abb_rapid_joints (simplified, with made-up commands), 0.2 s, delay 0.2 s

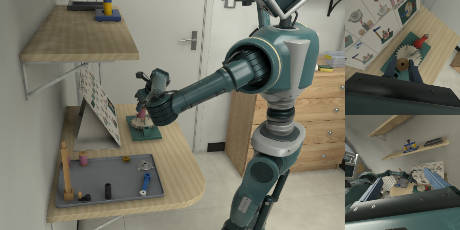R joints 47 48 21 110 -55 88 -7, 355 -270 572, 27 96 -7, 95 -28 -12, 110. L joints 54 49 -68 110 -137 66 44, 524 180 130, 54 -16 -83, -28 -96 0, 31. Torso joints 499. Base. Camera -305 1224 729, 49 -76 -43, -83 -56 4
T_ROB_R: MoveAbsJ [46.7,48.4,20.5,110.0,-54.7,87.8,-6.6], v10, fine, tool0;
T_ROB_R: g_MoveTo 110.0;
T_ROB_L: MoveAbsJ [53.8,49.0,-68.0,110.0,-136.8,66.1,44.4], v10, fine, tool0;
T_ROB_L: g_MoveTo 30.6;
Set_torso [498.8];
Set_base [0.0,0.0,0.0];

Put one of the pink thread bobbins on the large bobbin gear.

T_ROB_L: MoveAbsJ [54.8,45.9,-68.3,109.1,-137.0,67.6,44.0], v80, fine, tool0;
T_ROB_L: g_MoveTo 0.1;
Set_base [-0.3,0.1,0.0];
